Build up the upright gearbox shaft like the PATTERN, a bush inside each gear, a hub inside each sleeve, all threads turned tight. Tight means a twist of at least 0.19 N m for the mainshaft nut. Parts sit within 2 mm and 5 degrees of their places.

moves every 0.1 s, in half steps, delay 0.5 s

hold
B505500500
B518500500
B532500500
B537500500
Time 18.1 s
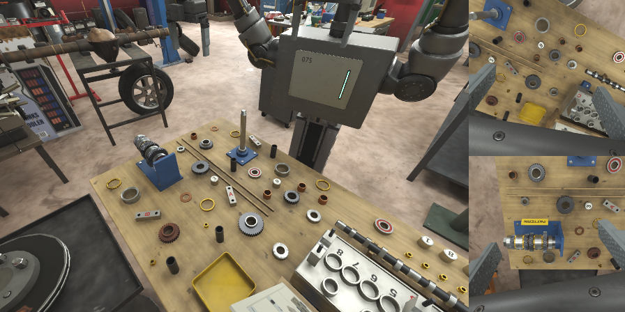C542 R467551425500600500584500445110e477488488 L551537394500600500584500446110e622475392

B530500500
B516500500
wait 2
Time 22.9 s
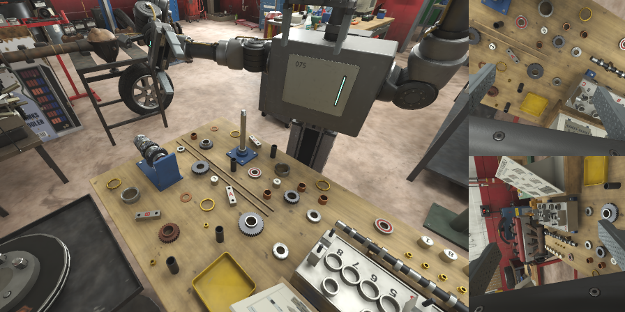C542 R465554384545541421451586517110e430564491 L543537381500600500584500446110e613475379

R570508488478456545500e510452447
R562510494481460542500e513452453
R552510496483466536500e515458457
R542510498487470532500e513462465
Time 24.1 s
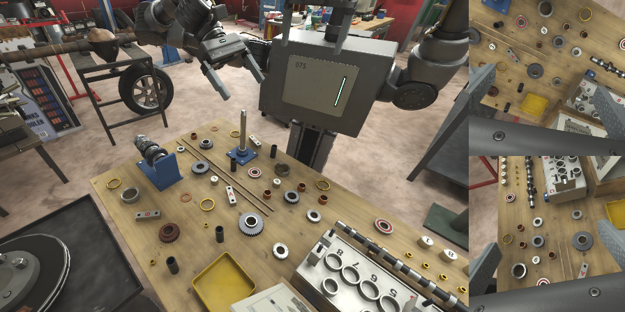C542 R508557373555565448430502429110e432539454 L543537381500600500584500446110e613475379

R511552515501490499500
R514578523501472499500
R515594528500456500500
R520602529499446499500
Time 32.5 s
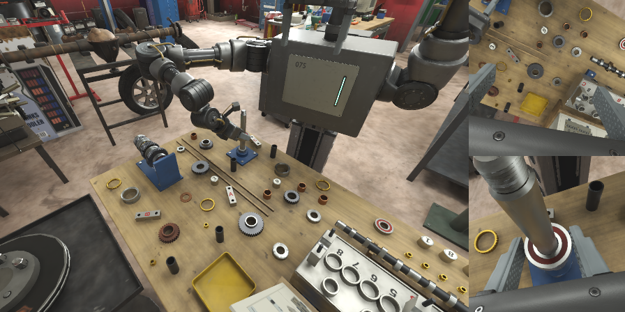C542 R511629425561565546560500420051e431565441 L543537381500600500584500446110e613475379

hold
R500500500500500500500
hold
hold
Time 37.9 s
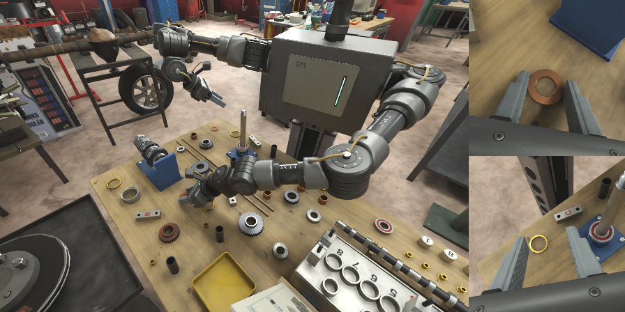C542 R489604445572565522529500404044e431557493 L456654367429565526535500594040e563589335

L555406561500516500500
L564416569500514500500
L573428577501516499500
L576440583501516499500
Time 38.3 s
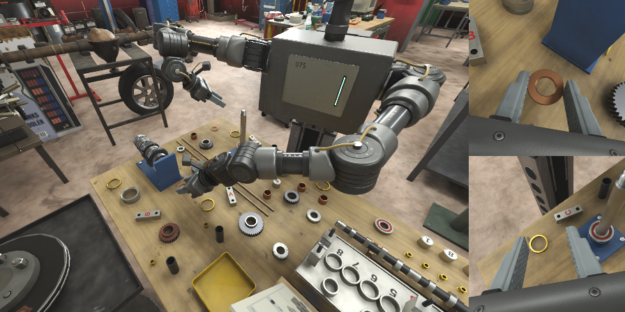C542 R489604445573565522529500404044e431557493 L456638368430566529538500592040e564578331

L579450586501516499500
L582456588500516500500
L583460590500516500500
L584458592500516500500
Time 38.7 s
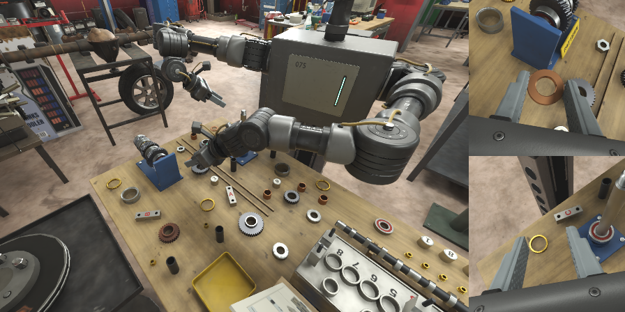C542 R489604445573565522529500404044e431557493 L467617379433565536548501588040e568565326

L581456590501516499500e492454515
L579452586501516499500e491444522
L569456576501512499500e490446523
L558470564
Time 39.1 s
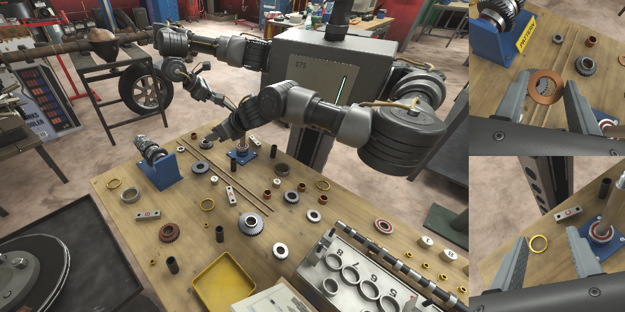C542 R489604445573565522529500404044e431557493 L483606397438566543557500582040e571557324

L536496541500504500500
L516520518
L504520504
hold
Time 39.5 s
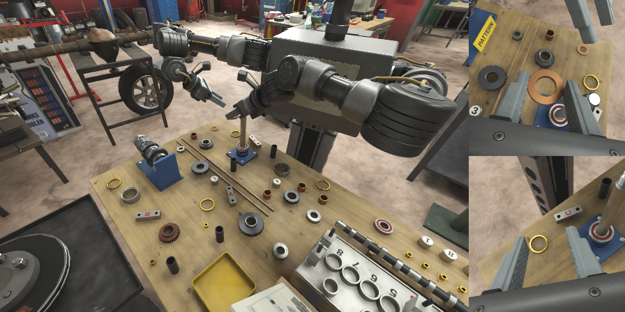C542 R489604445573565522529500404044e431557493 L500597415443566549566500575040e570547327

hold
hold
hold
hold
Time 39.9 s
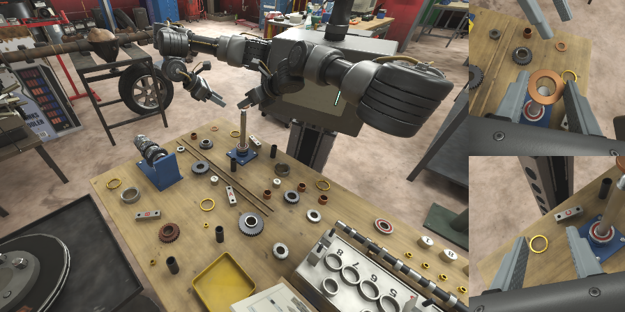C542 R489604445572565522529500404044e431557493 L509595424445566551568501573040e568543330

L500512497
L500524497
L500528500
L500526500
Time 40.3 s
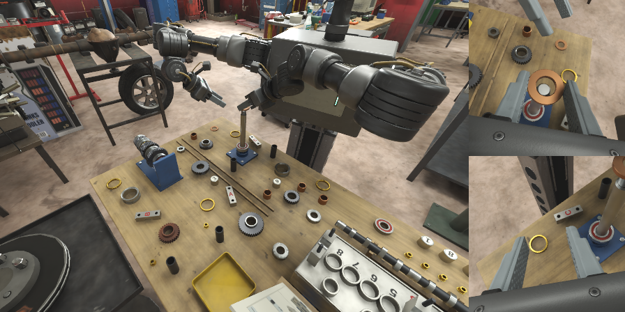C542 R489604445572565522529500404044e431557493 L509596424445566551568500573040e567544330

L500530500
L500536500
L501558499
L501582499
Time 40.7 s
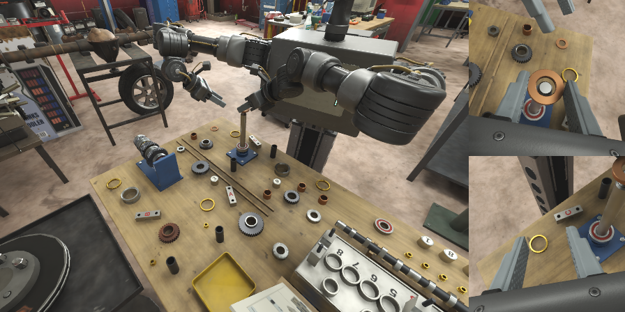C542 R489604445572565522529500404044e431557493 L509598424445566551568500573040e567547330

L500598500e498594496
L500604500
L500602497
L501594499
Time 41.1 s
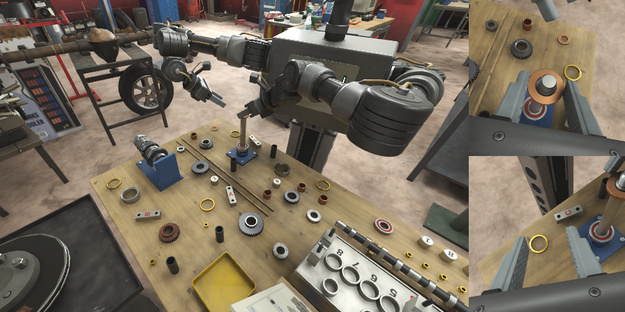C542 R489604445572565522529500404044e431557493 L508605424445566551568500573040e566553330

L500568500
L500542500
L501516499
L501504499
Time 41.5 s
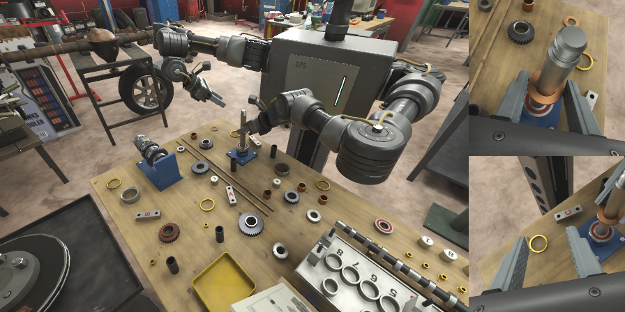C542 R489604445572565522529500404044e431557493 L508625424445566551568500573040e566572329

hold
hold
L500500500500500500500
hold
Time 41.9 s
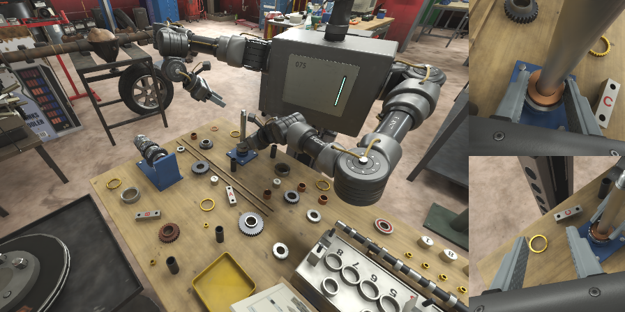C542 R489604445572565522529500404044e431557493 L508640424445566551568500573040e569588329

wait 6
L500500500500500500514
hold
hold
hold
hold
L503500497
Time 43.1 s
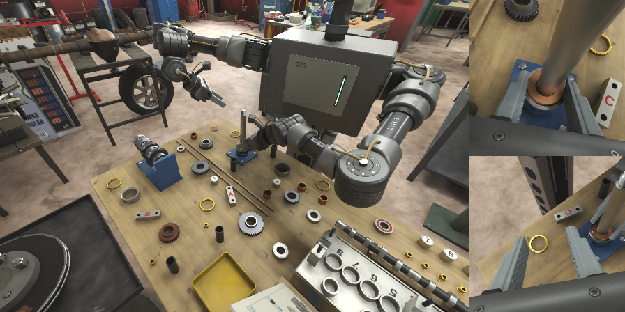C542 R489604445572565522529500404044e431557493 L509640424445565552568500573040e569588329

L510498492500500500540
L520494481500500500540
L532486465500498500528
L539476436500492500500
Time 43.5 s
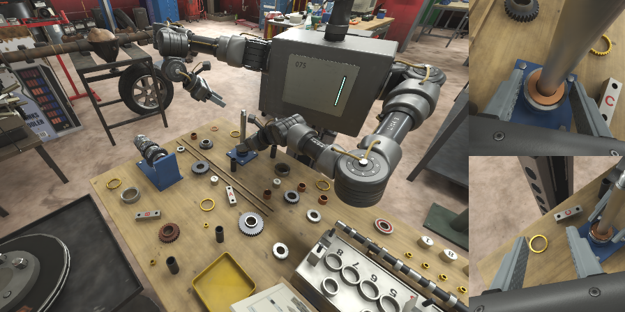C542 R489604445573565522529500404044e431557493 L508640424445566551568500573054e569588329

R505496494 L540466409500488500500
R514484475 L526460388500486500500
R526470453 L513458382500484500500
R539454427500498500500 L504458379500484500500e592446449
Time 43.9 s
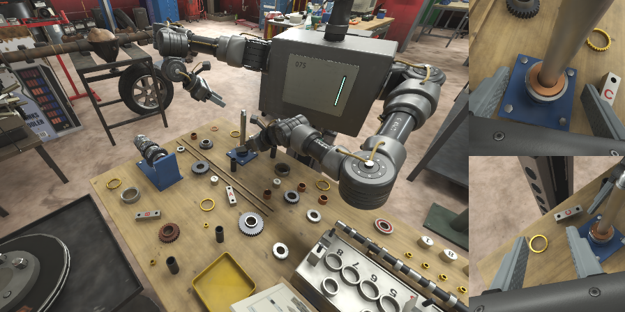C542 R489604445573565522529500404044e431557493 L511639421445566551568500573089e571588327

R549446407 L503458381500484500500
R559450394500498500500 L503458381500484500500
R564460388500498500500 L504458379500482500500
R565474384499498499500e512474368 L504460379500482500500
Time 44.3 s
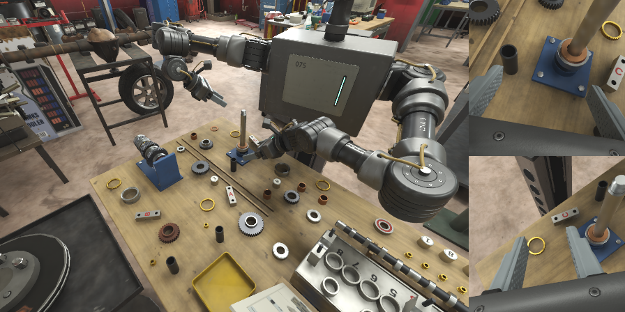C542 R491601441572565522529500404044e430556492 L518632401440566546561500579096e586581315

R567490382499498499500e522482363 L503458378500484500500
R564514385499498499500e531496366 L501458380500484500500
R560538390499498499500e535510372 L503460381500484500500
R555566401 L503458381500484500500
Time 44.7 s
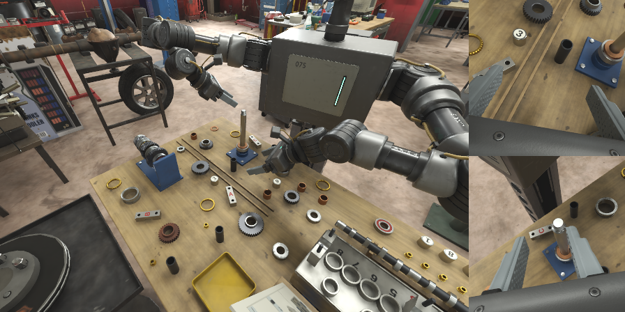C542 R502591422571566524531501405044e428549472 L519623376435566539551500586096e606571306

R548588414500498500500 L503460387500484500500
R539606427 L502464399500488500500
R534616436497498500500 L502470415499492499500e520476502
R530622443497498500500 L501478436e509478502
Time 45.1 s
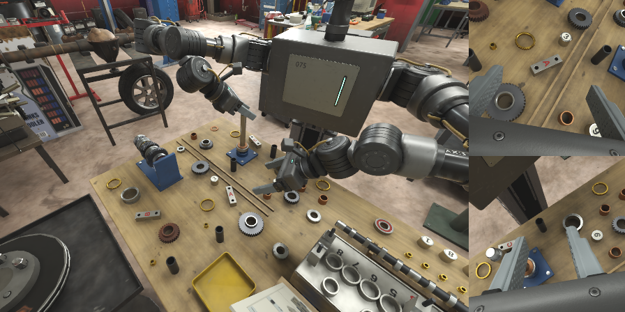C542 R515591398571565526534500406044e433545443 L519614351431565531540500591096e622564303

R526620448499498501500 L499484456
R522612455 L500492476
R517598467 L501498493
R509576484
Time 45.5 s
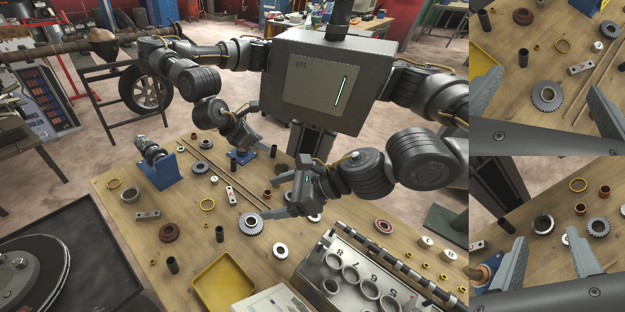C542 R525610380571565528536501407044e441553420 L520606328428565524532500595096e631559303

R501554496
R499528501
R499510501499500501500
hold
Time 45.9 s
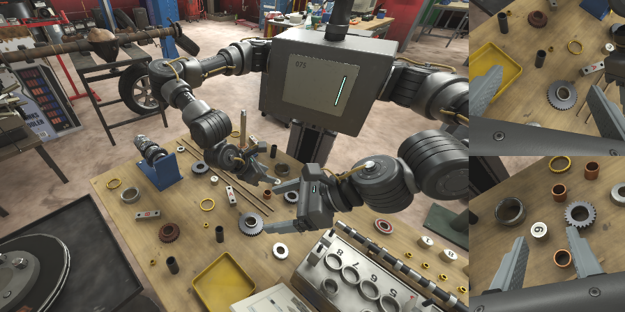C542 R531633370571565529537501407044e450566406 L520604320428566523531500595096e633556303

hold
R500502500
R499516499
R497532497
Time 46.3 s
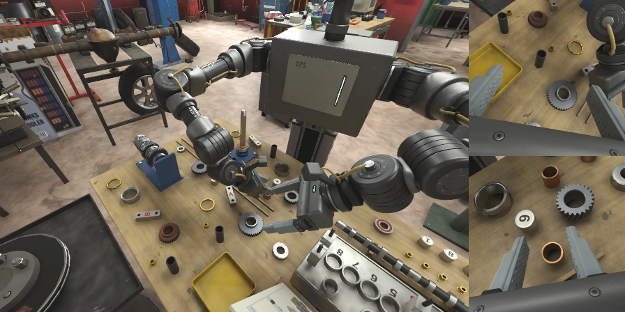C542 R531643369570565528537500407044e454572403 L520604320428566523531500595096e633556303

R499536499
R500532500
R500518500
hold
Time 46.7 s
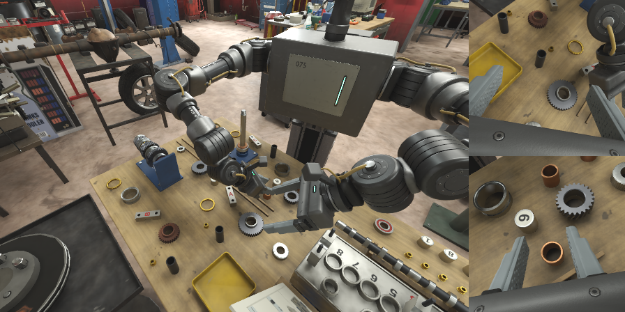C542 R531643369570566528537500407044e454572403 L520604320428566523531500595096e633556303

hold
R500500500500500500473
hold
hold
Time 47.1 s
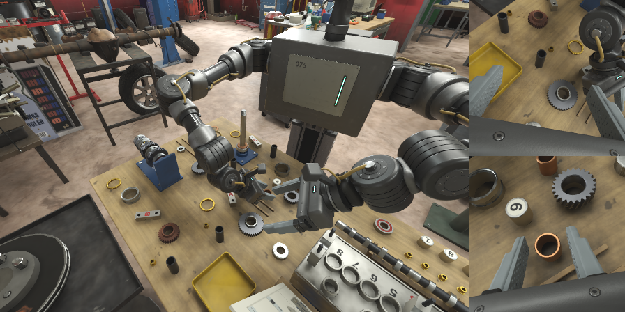C542 R531650368570565528537500407044e455576402 L520604320428566523531500595096e633556303

hold
hold
hold
hold
hold
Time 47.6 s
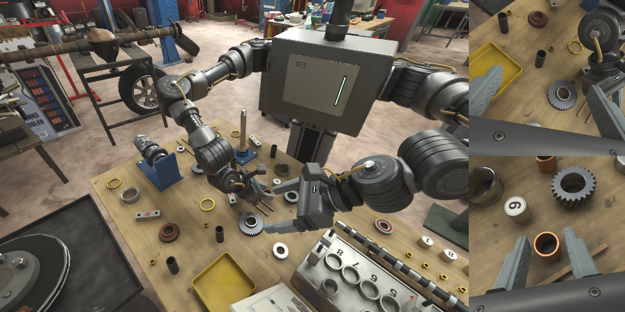C542 R531650368570566528537500407032e455576401 L520604320428566523531500595096e633556303

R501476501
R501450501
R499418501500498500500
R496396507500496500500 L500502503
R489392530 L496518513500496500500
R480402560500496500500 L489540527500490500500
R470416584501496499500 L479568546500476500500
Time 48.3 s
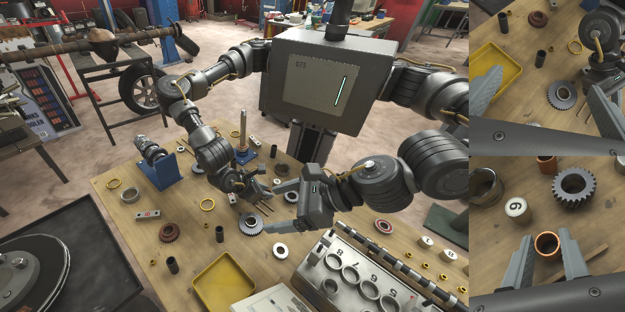C542 R531649368570565528537500407028e455576402 L520604320428566523531500595096e633556303

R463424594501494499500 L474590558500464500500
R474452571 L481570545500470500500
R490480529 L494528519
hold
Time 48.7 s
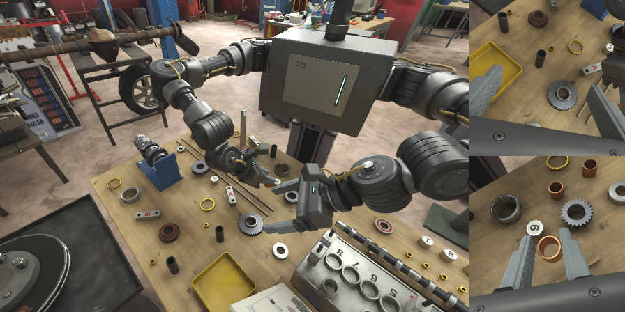C542 R530629371569566529539500408029e451564406 L520605320428566522530500596096e633557303

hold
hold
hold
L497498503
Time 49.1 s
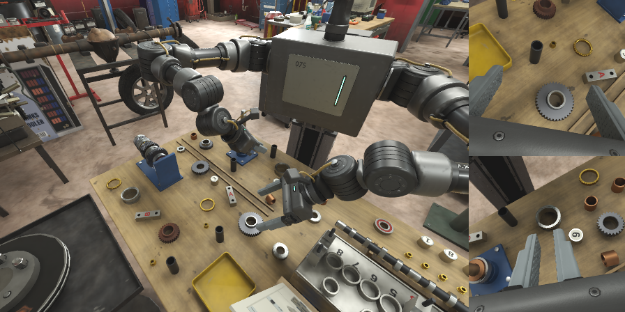C542 R524614387568566530541500409017e441556420 L516620330425566508511500599096e626567303

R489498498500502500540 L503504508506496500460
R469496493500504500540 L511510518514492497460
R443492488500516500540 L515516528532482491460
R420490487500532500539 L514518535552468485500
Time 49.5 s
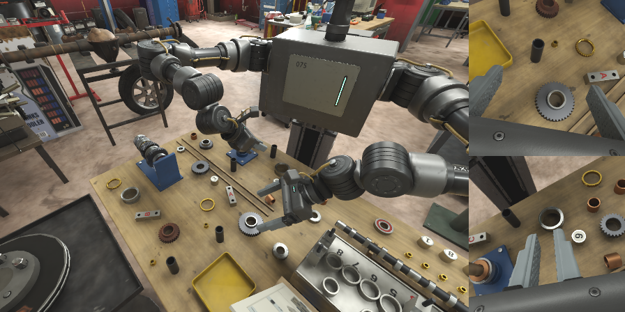C542 R524614387568566531541500409017e440556420 L516621330425566507509500600096e626567303

R407488486500546500500 L514520538566458479463
R403488485500552500500 L516520539570454474500
R402488483499554501500 L520522537571450470500
R404486480499552501500 L520524537569448468500e487510502
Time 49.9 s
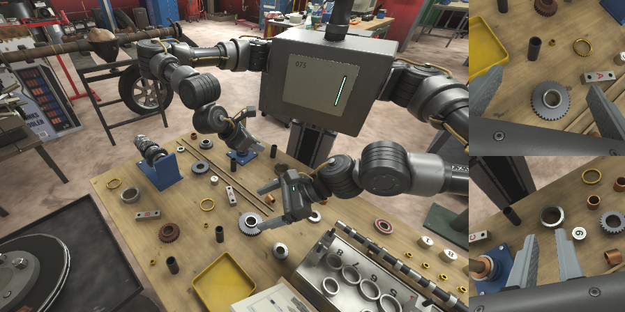C542 R521613387569566530540500408028e440555422 L517622332425566508506495600095e626568303

R404486480500552500500 L520524537566448466500e485506502
R401488481500552500500 L522524539562446462500
R400488482500552500500 L522524541559444459500
R400488482500554500500 L522524544558442458500
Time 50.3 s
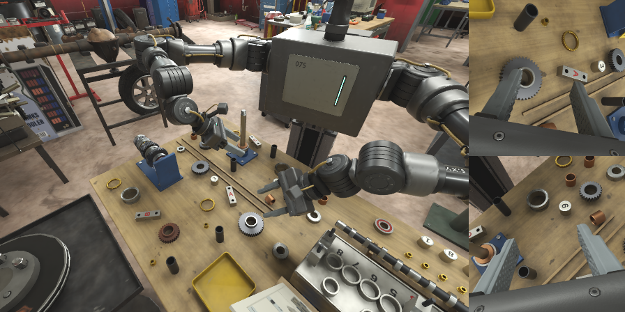C542 R503611384575566509511500401067e432556440 L520626340431571518477455586054e625571303

R403488482500552500500 L525524544553442456500
R404488480500552500500 L525522544549442455500
R409488482499546501500 L523520543543446456500
R416490485499536501500 L520520537535452459500
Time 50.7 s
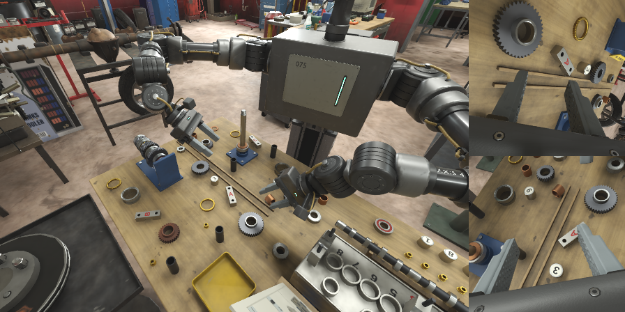C542 R482608380573566480474500404067e428558459 L524631347441575529437434541043e622573303

R430492488500522500500 L514522529524464471500e480506504
R447494490500510500500 L509528517512480484500
R469496493 L505526507505492494500
L503514503
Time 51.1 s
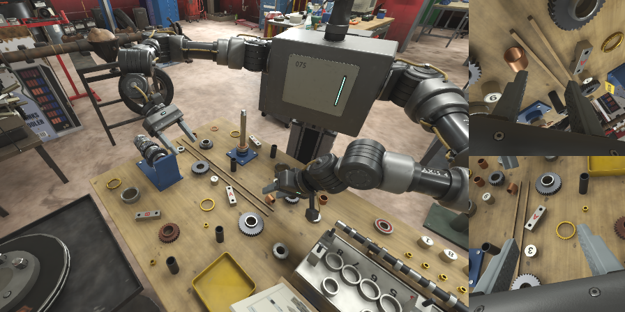C542 R461606376560566454439501421067e427560472 L529636357451579536413453485043e618576304

hold
R501498501
hold
L499502499500500500494
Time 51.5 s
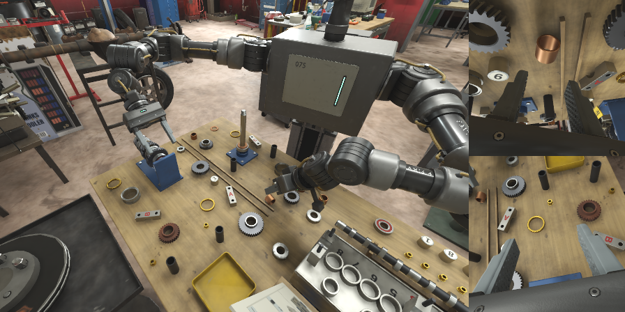C542 R446604373551565444426500433067e427560475 L532641363459582539413478455043e614578305

L500508497
L499516499
L497526497
L494532497
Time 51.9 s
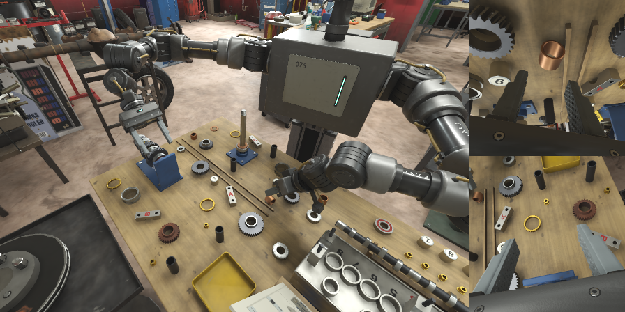C542 R444604373551565444426500433067e427560474 L533643363459582540414479454043e614580305

L494530497
L494526497
L497520497
L499514499
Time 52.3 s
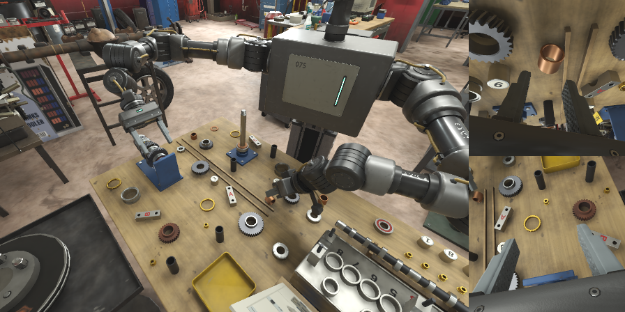C542 R444604373551565444426500433067e427560474 L532644363459582540414479454037e614581305

hold
hold
L500500500500500500480
hold
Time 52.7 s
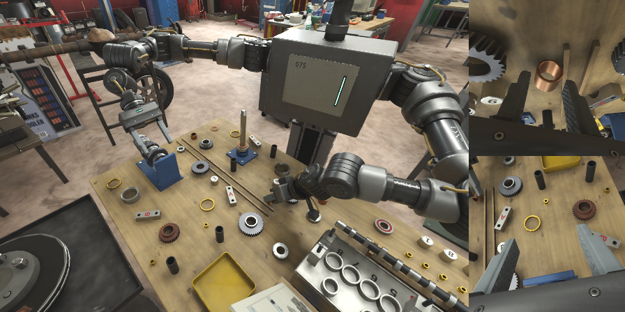C542 R444604373551565444426500433067e427560474 L531651363459582540414479454037e614586306

hold
hold
hold
hold
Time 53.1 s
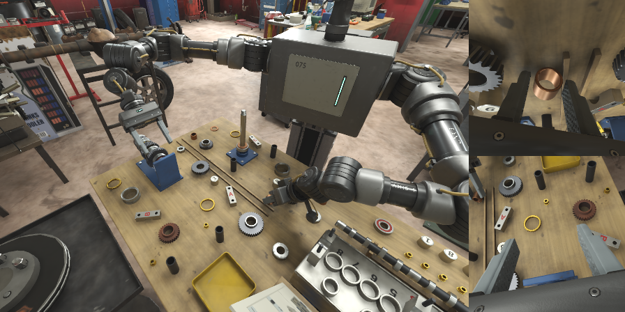C542 R444604373551565444426500433067e427560474 L531652362459582540414479454037e613587307

L500474500497504503500
L499450501495514509500
L492430512487536520500
L486426525477558534500e488452495
L478430542474570544500e476456500
